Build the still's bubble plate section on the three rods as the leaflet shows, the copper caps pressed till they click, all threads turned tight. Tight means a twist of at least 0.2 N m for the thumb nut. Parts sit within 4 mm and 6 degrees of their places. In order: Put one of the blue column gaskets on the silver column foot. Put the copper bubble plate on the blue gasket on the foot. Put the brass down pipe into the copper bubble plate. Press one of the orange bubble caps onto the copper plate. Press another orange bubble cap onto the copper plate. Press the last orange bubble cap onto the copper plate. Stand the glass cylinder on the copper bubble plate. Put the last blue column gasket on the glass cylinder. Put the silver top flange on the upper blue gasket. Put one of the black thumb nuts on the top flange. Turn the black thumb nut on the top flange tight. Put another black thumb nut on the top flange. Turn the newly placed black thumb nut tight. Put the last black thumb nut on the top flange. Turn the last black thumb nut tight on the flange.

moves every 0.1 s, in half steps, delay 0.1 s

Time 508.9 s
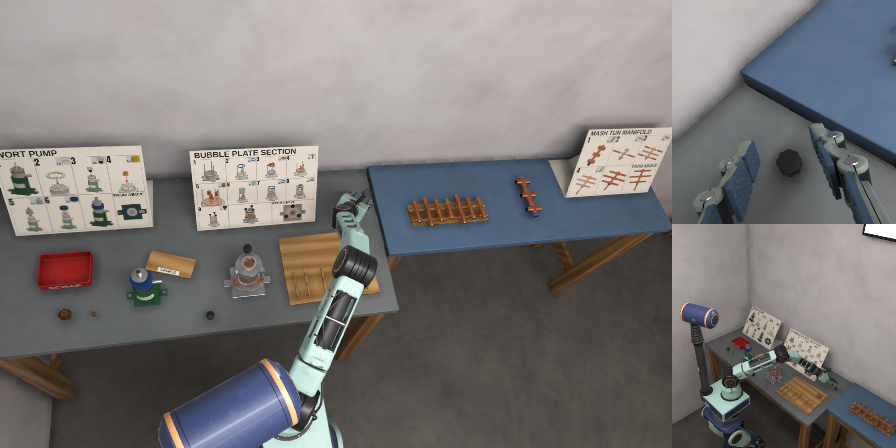C560 R588879491538562568588499452052e558780375

hold
hold
hold
R498514504501514501486
R498528507501526501500
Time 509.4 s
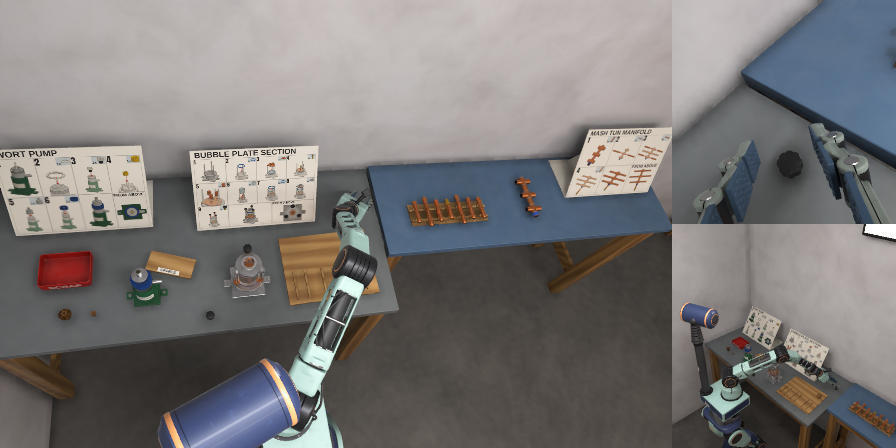C560 R587879491538562569588499452052e558780375

R496538507500522500500
R499534501501512499500
R501520499
R499506501500500500500
hold
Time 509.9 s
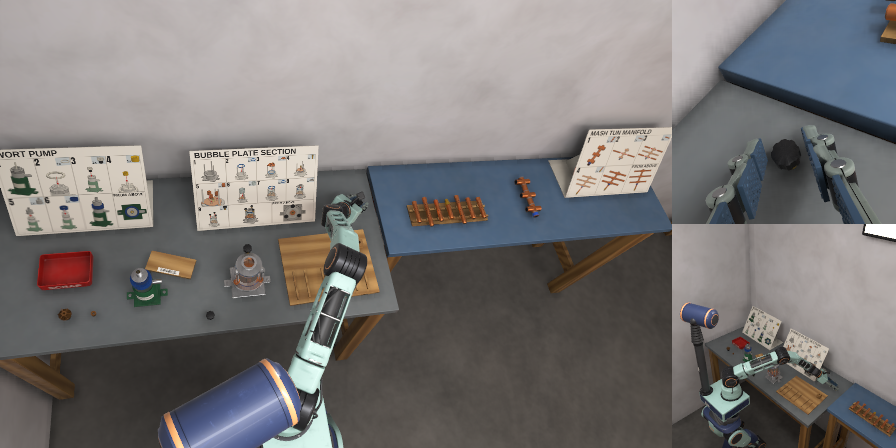C560 R587887492547562563580501439038e554788380

R500500500
R500500500500500500478
hold
hold
hold
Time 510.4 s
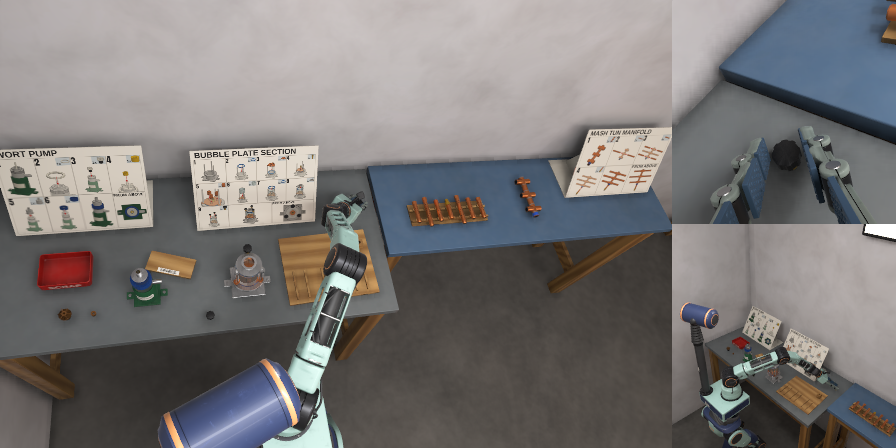C560 R587887492547562563580500440027e554788380

hold
hold
hold
hold
R488482484
R475462468
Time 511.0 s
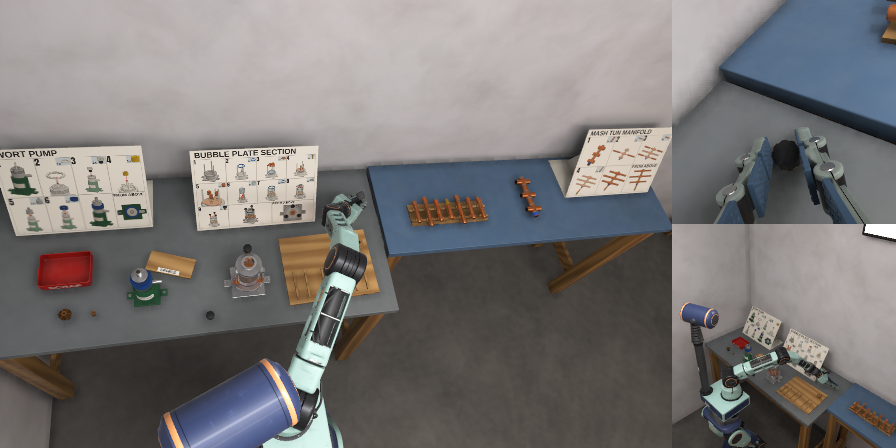C560 R587887492547562563580500440025e554788380

R470448459
R469448458
R466450458
R463450455
R455450452499498501500
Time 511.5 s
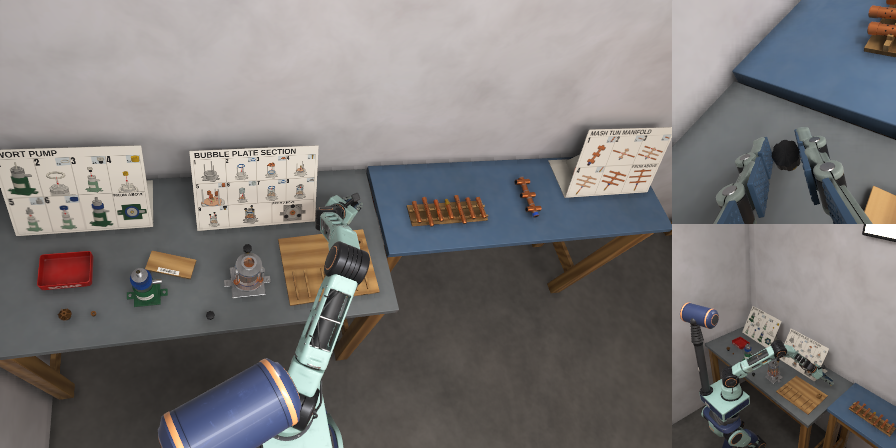C560 R579874482547561563580501440025e552772373

R445448447
R435448443499496499500e479438457
R428450441499494499500
R427448440
R427448440499496501500
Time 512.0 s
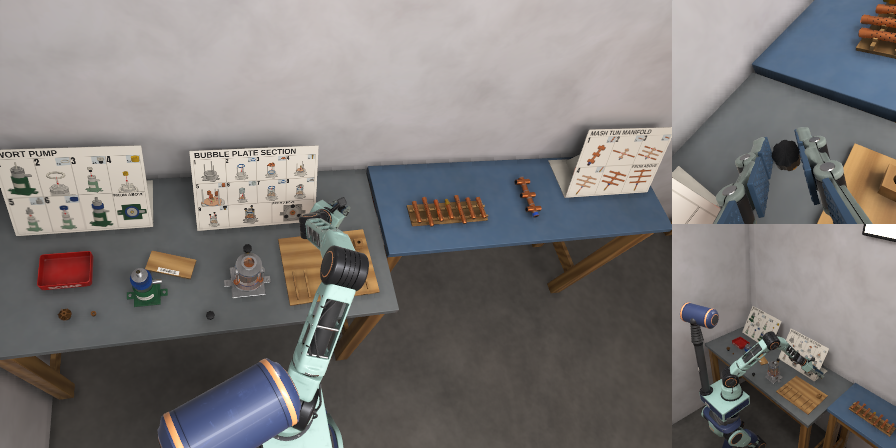C560 R564860467545561565582501443025e546754361

R425450438497494500500
R425450438497494500500
R423454438499494501500
R421458437500494500500
R420464435499494499500
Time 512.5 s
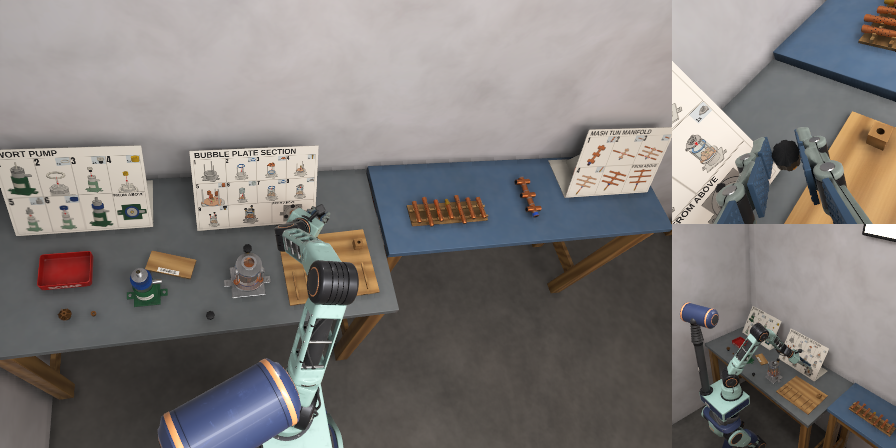C560 R543846450541562568585501448025e537740346

R418470434497494500500
R417478432497494500500
R416484431500494500500
R414492432500494500500
R414498432497494500500
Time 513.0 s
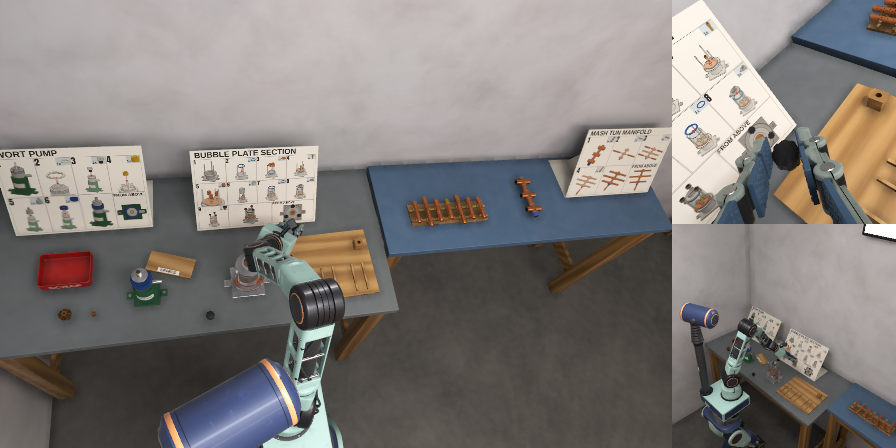C560 R521838432537561570588501453025e527732331

R416504431497494500500
R416508431500494500500
R416512431500494500500e482502501
R414512432497494500500
R418514434497494500500
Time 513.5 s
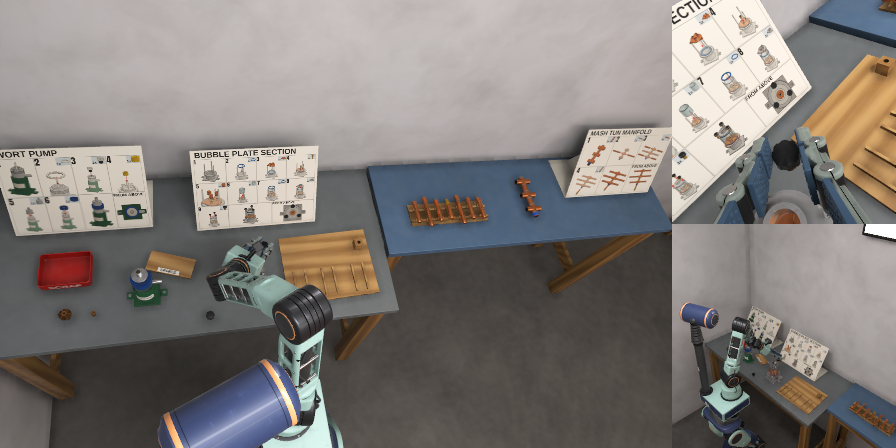C560 R498839413532561572591501459025e521730326

R424514440497494500500
R447522459
R475530479500498500500
R490524493
hold
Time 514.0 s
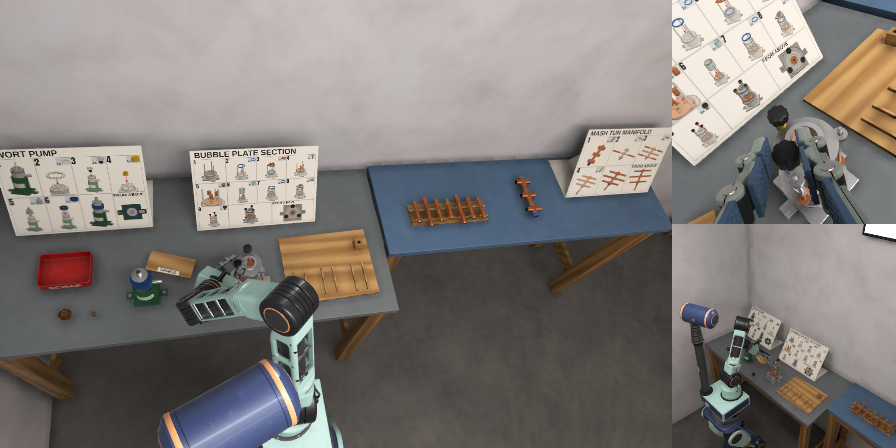C560 R482844399530562573593500462025e514733331

R500500500499500501500
hold
hold
hold
R499502499
R497506497
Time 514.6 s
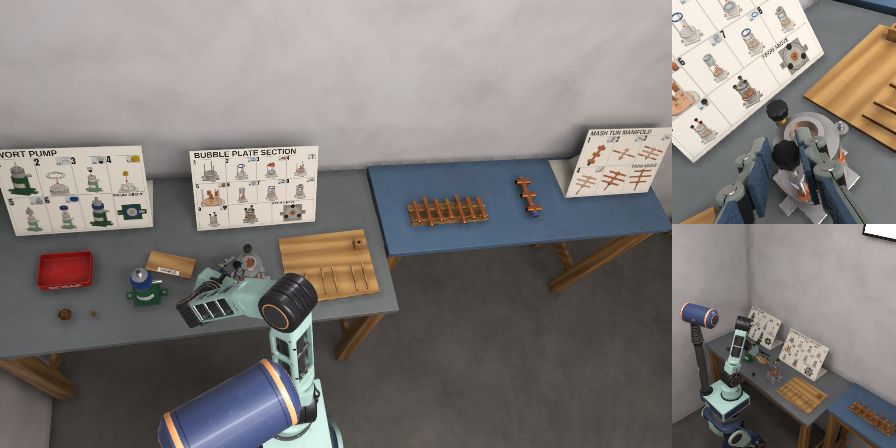C560 R482845399529562573593501463025e514733332

R497510497
R499510499
R500510500
R500512500
R500512500
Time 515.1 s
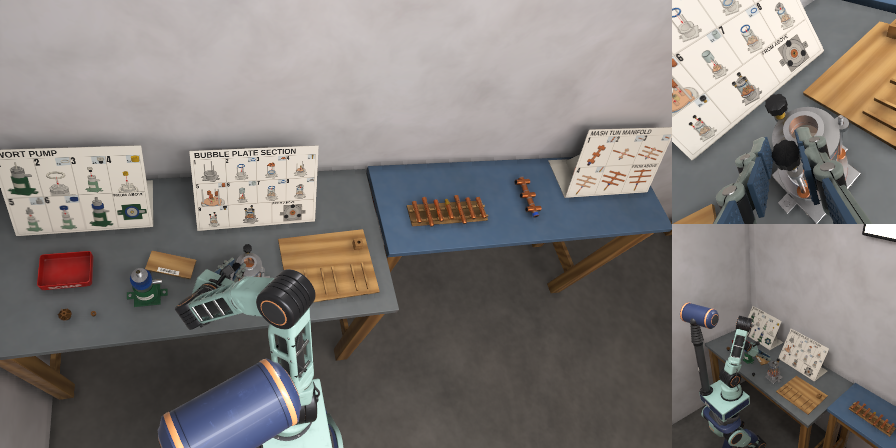C560 R481847399529562573593501463025e513734334

R500510500
R500510500
R500512500
R500508500
R500500500500500500500
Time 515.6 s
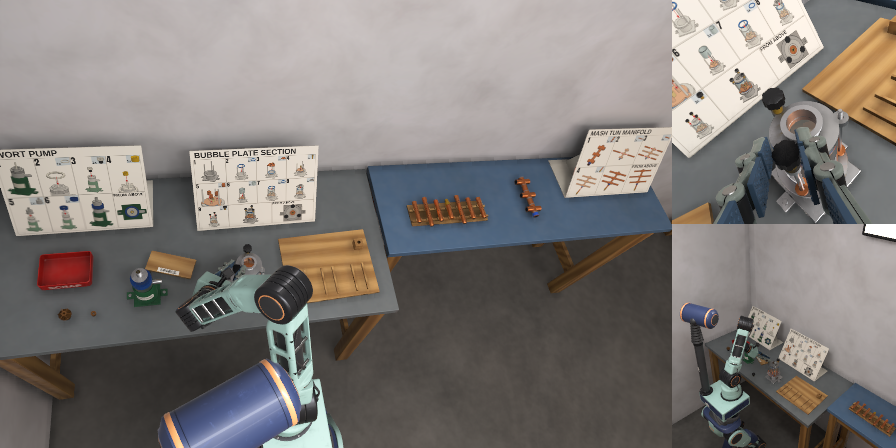C560 R481850399529562573593501463025e512736337

hold
hold
hold
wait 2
R499500501500500500519
hold
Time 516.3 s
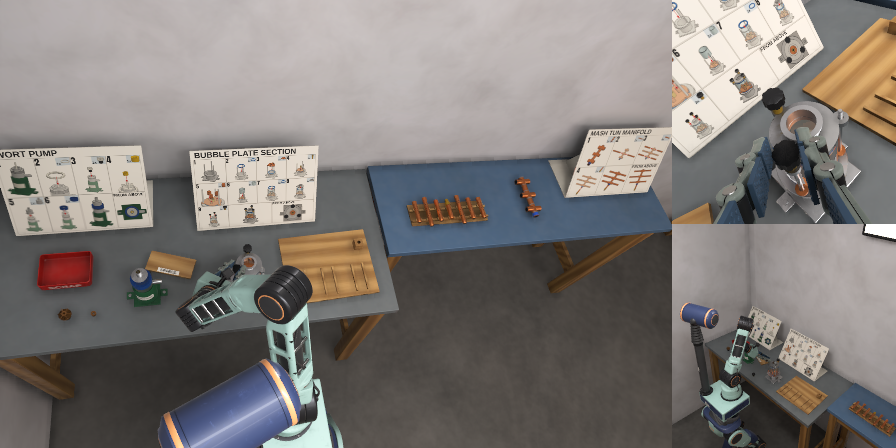C560 R481850399529562573593501463025e512736337

hold
hold
hold
R501500501490494501500
R503500503480484505500
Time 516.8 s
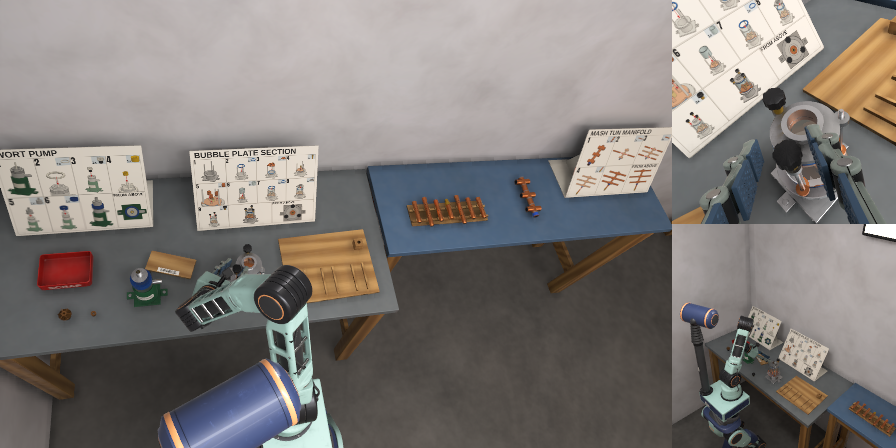C560 R481850399529562573593501463044e512736337

R503498503476478506500
R501496501473476506500
R501498501473478506500
R501498504473478506500
R500498503473476506500
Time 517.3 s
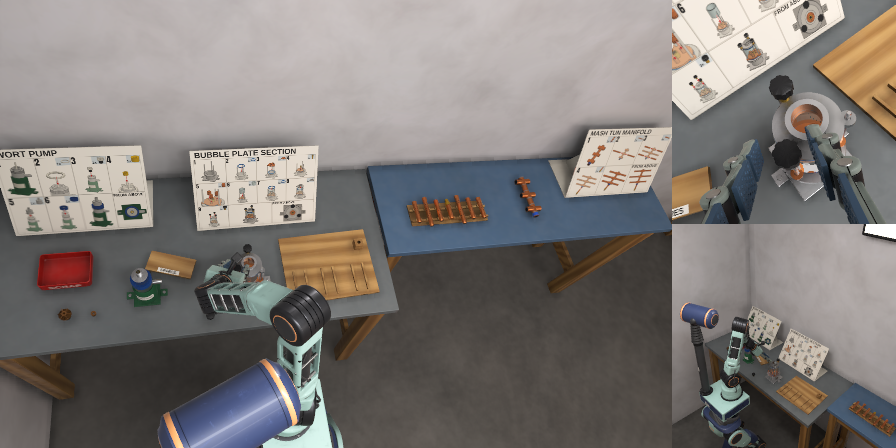C560 R482850400514578562598498480044e521730324

R500498503473476503500
R500498503474478502500
R498500504473476501500
R500502500475476499500
R500502500473476498500
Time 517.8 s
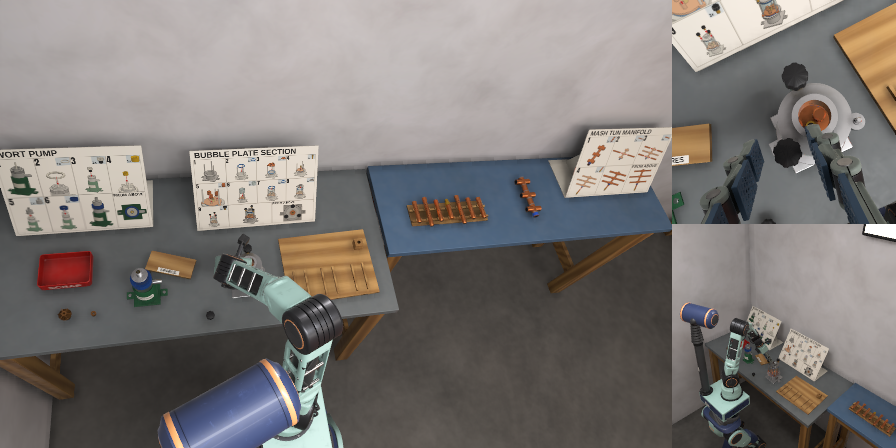C560 R482849400500591541600499502044e527729321

R500502500473476498500
R499502501472476496500
R500504500473476495500
R499506501473476495500
R499504501475478494500
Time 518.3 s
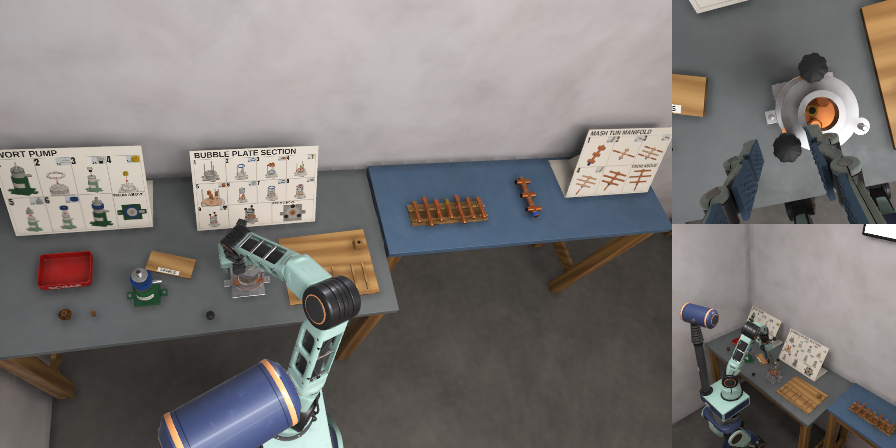C560 R482850400497599517597499525045e537734335

R500504503478480494500
R500504500485486495500
hold
hold
R500500500500500500500
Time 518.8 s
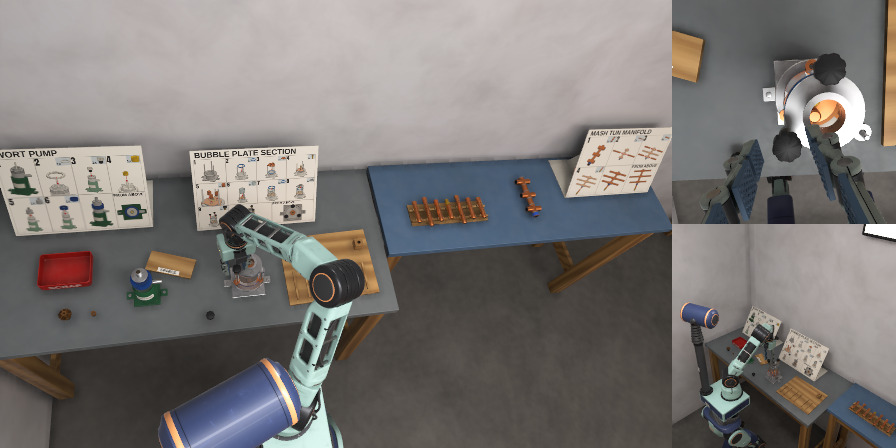C560 R482851401500600499592500539045e540742348

hold
hold
hold
R503498500503500500493
R504500502
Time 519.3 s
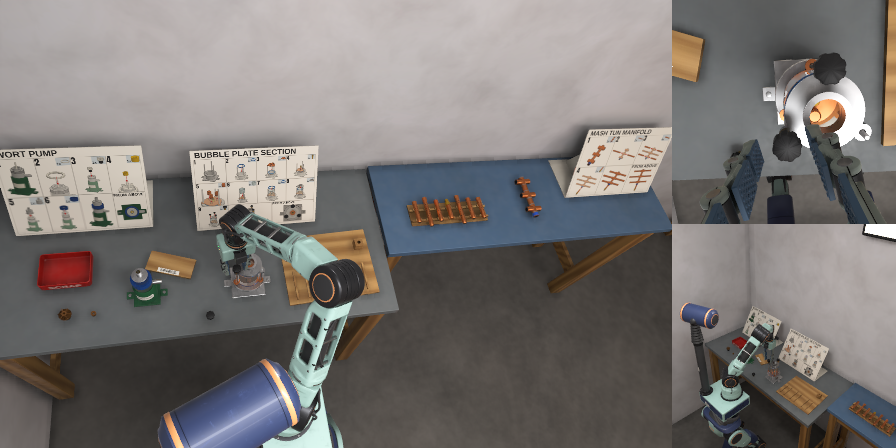C560 R482851401500600499592500539045e540742348

R504500502
hold
hold
hold
R500500500500500500496
hold
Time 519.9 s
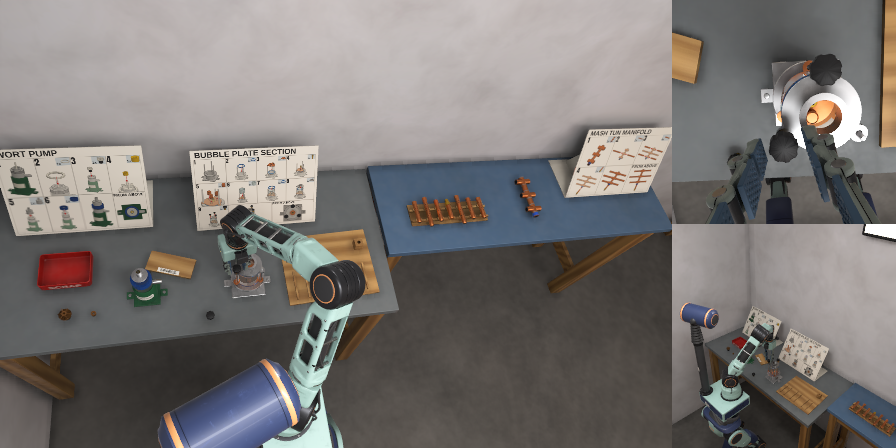C560 R483851401500600500592500539038e540741347

R500500500500492500500
R500498500500478500500
R500498500500454500500
R499500499500422500500
R500502500500402500500
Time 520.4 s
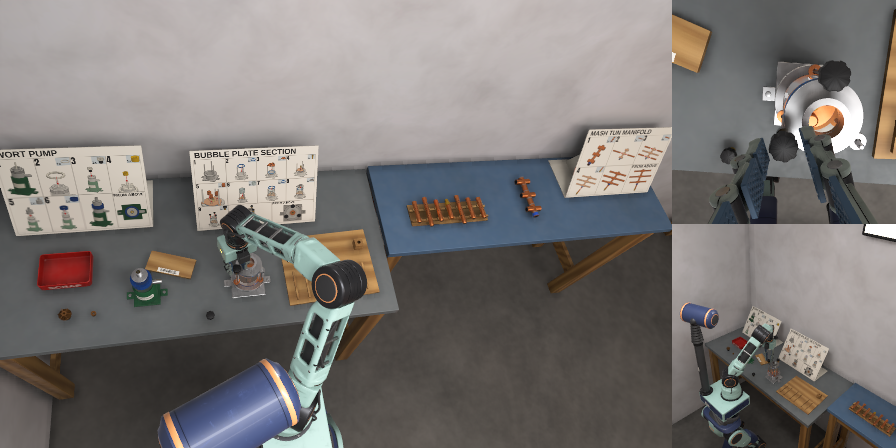C560 R483850401500600501579500562034e544743349

R500500500500394500500
R500500500500392500500
R500500500500394500500
R500500500500394500500
R500500500500394500500
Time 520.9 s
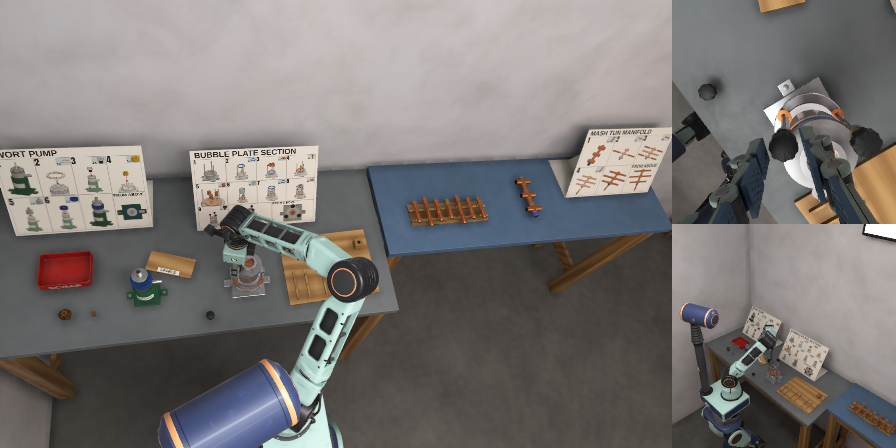C560 R483850401500600501500499600033e552750354

R500502500500394500500
R500502500500396500500
R500500500499396499500
R500500500499394499500
R497500500500394500500
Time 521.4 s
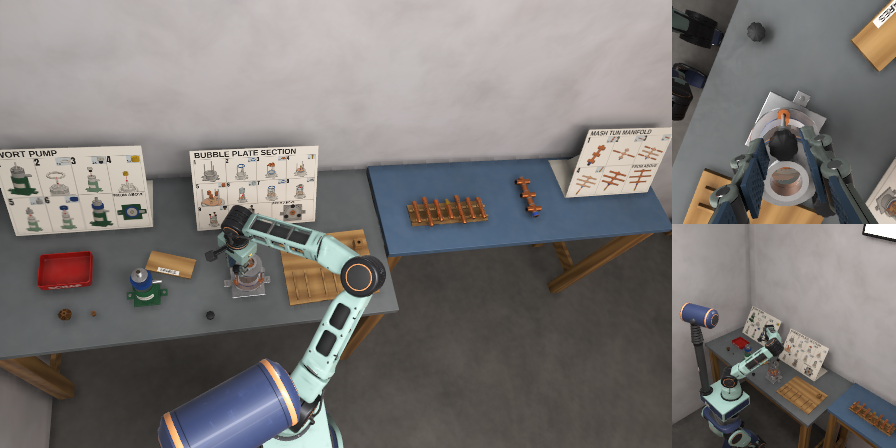C560 R483850401500600501416500554034e560761362

R499500499500396500500e520548525
R500500500500396500500
R500502500500394500500
R500500500500394500500
R500500500501394499500
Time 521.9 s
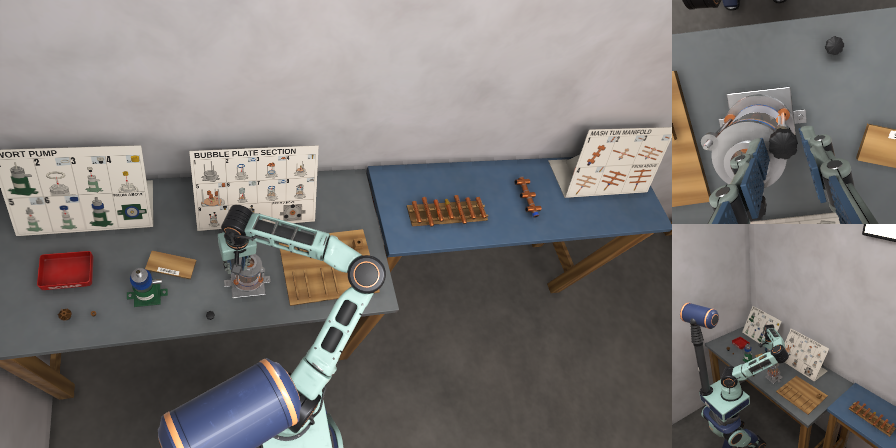C560 R483850401499600501409500458033e565773368

R500500500501408499500
R499500499499432499500
R500500500499460499500
R499500501500482500500
R500500500
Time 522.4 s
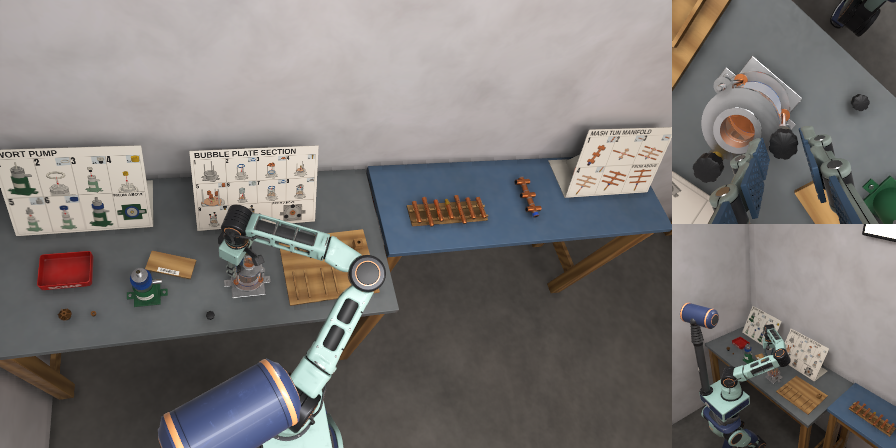C560 R483850401500600500461500408033e566780371

hold
R500500500500502500482
hold
hold
hold
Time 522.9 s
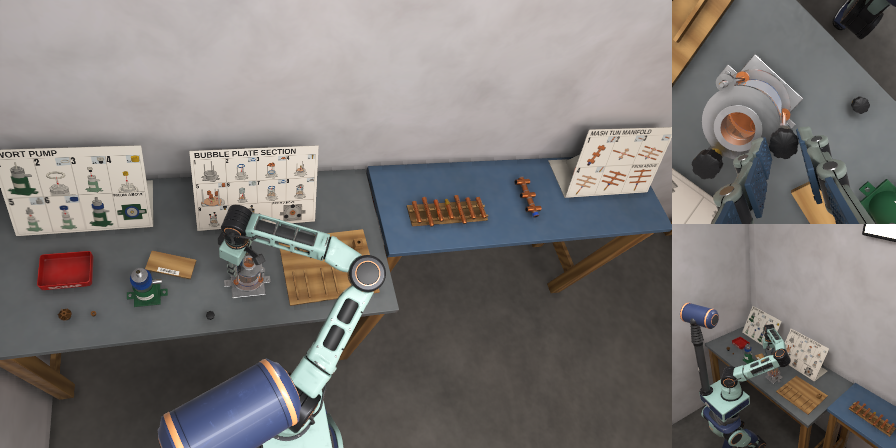C560 R482850401500600500462500407026e566781371

hold
hold
hold
hold
R500502500500516500500
R500502500500536500500
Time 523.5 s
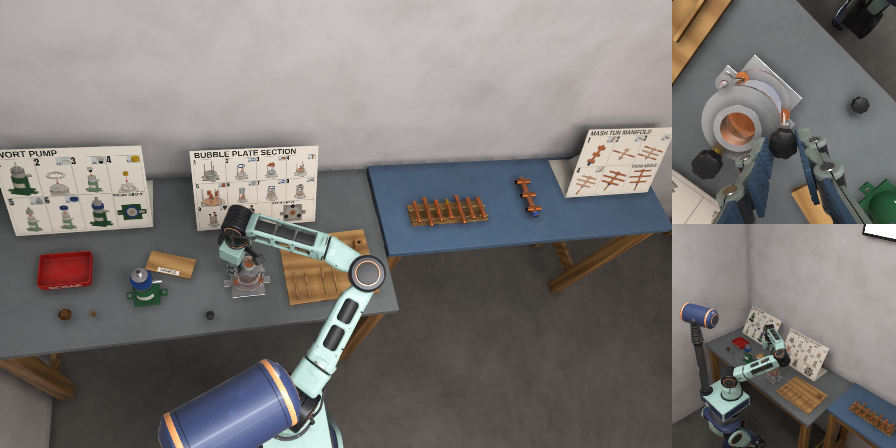C560 R482850401500600500461500408025e566781371

R500504500500566500500e499484493
R500504500500594500500
R500504500500606500500
R500504500500608500500
R499504499500608500500
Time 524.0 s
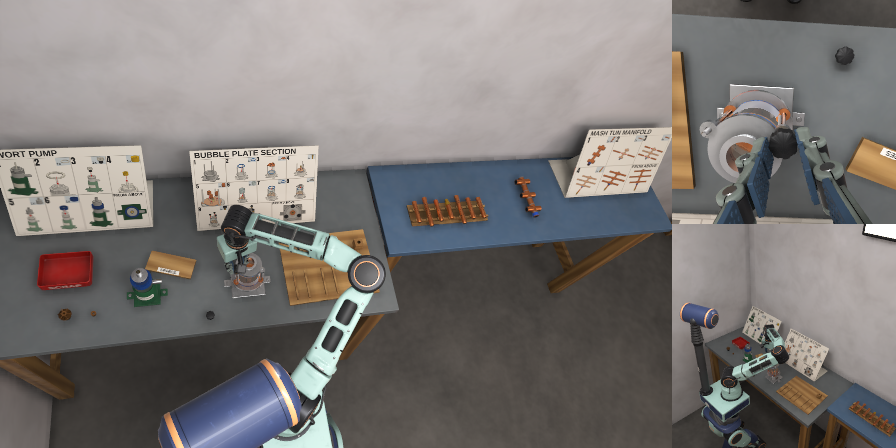C560 R483850401500600501405500470025e564771367

R499504499500610500500
R499504499500610500500e484462480
R499504499500608500500
R497504497500608500500
R496504498500608500500
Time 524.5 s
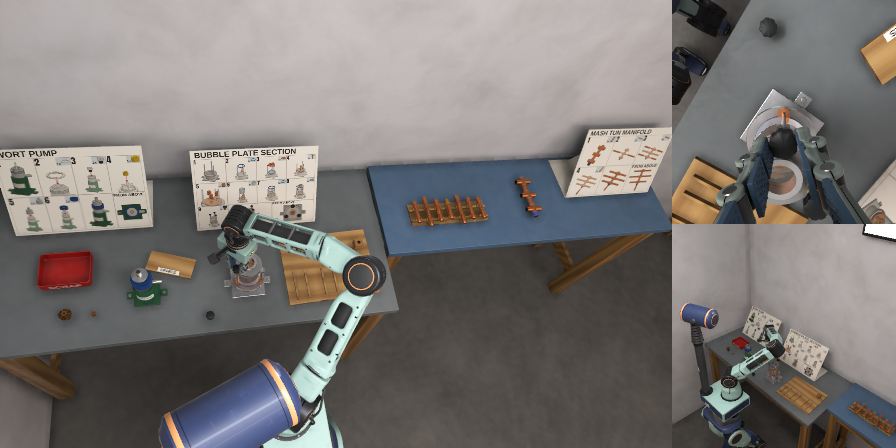C560 R483850401500600501419500559025e560762363

R496504498499608501500
R496504498500608500500
R496504498500608500500
R496504501500610500500
R496504501500608500500
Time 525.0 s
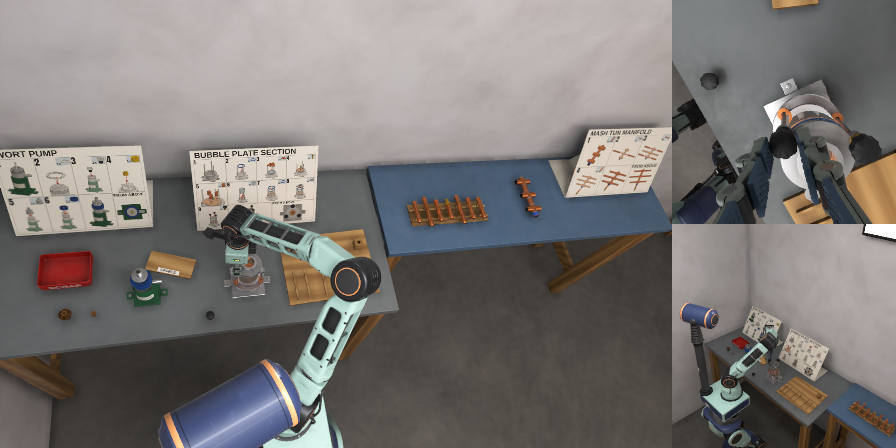C560 R483850401500600500508500600025e553751355

R496504501500608500500
R497504503500608500500
R497504503500608500500
R497504503500610500500
R498504504500608500500
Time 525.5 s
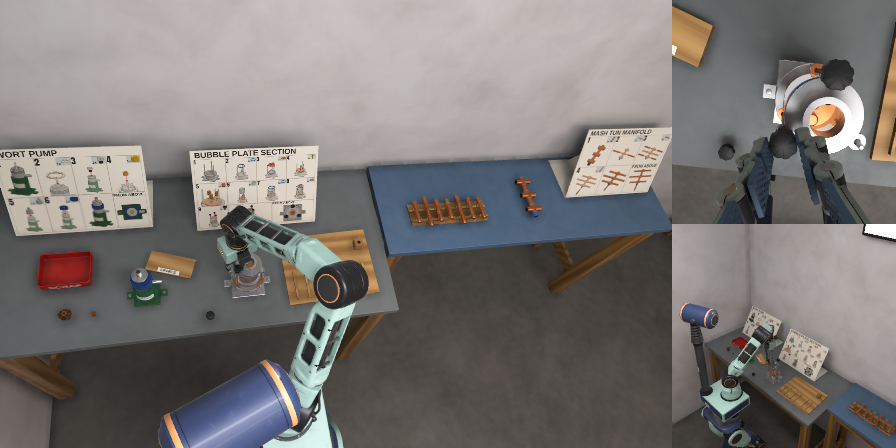C560 R483850400500600500590500544025e542742348

R498504504500608500500e483492494
R498504504500608500500e499500501
R500504506500608500500e504502504
R500504506500610500500e501502504
R501504504500608500500e499500501
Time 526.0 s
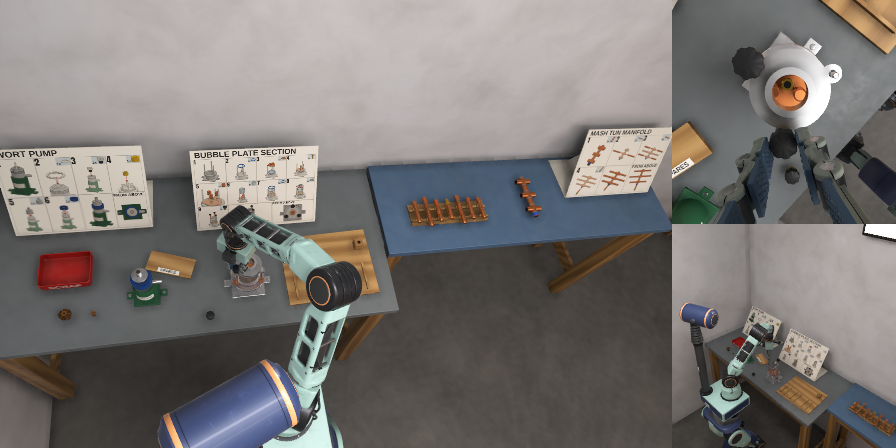C560 R482850400500600500585500447025e538740346

R501504504501608499500e501502501
R503504503501608499500e503502503
R503504503500602500500e496498498
R503504503500564500500
hold
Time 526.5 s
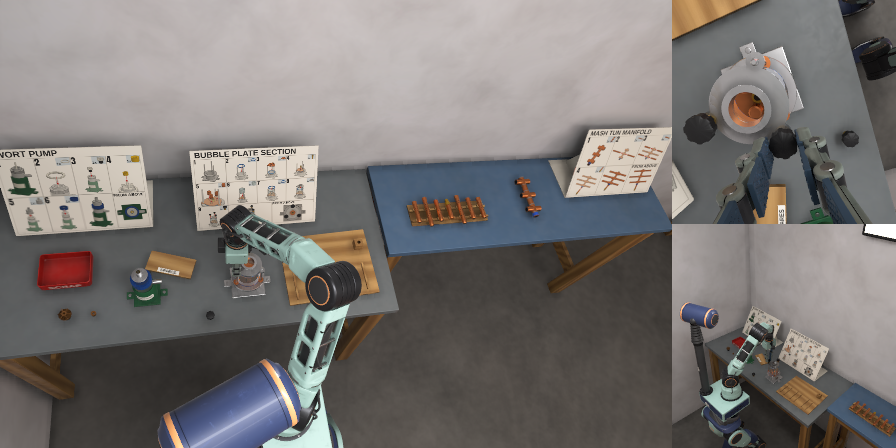C560 R482850401500600500505500400025e538740345

hold
hold
R500500500500500500500
hold
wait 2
R501500501500500500510
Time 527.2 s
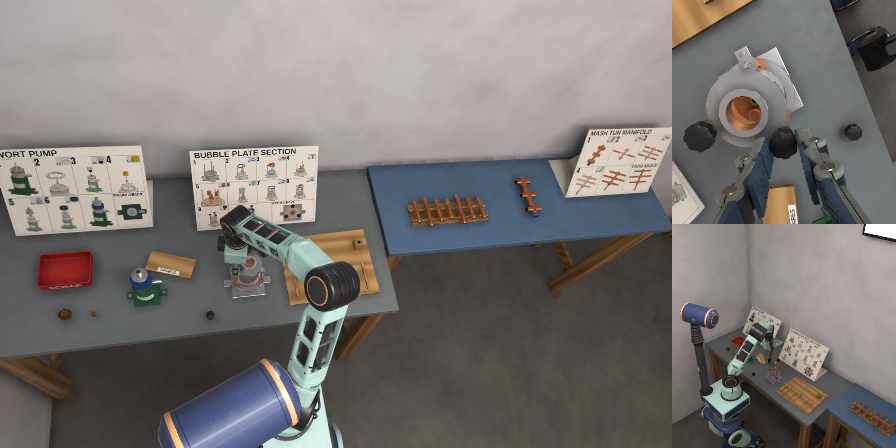C560 R482850401500600500500500400025e537739345

R500500500500500500508
hold
hold
R500500500500494500500
R501502501500480500500
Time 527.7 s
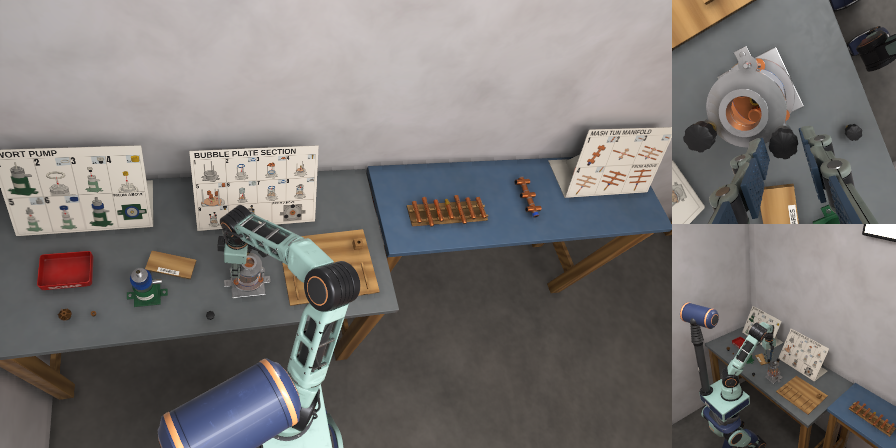C560 R482850401500600500500500400034e537739345

R504502502500458500500
R503502500500426500500
R500502500500404500500
R499500501500396500500
R500500500500394500500e537528525
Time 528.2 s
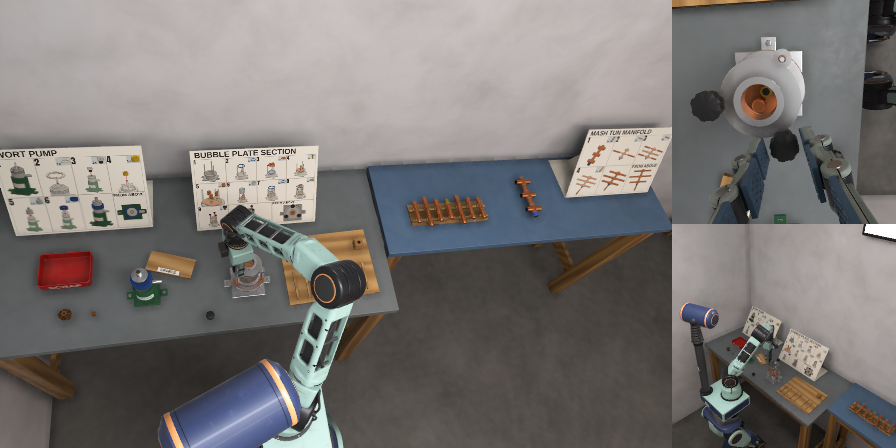C560 R483851401500600500550500414033e542742348

R499500499500396500500
R500500500500396500500
R500500500500396500500
R500500500500396500500e537538528
R499500499500394500500
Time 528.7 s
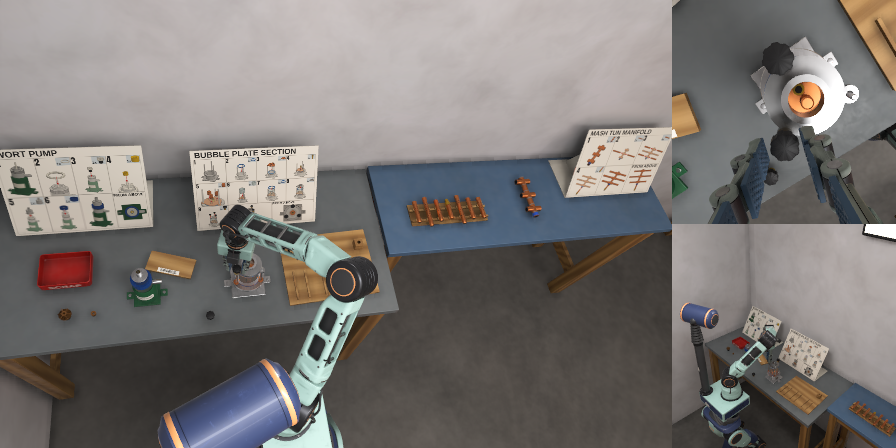C560 R483850401500600500600500495033e551750354

R500502500500394500500
R500502500500394500500
R500500500499394501500
R500500500499396501500e525546526
R500500500500396500500
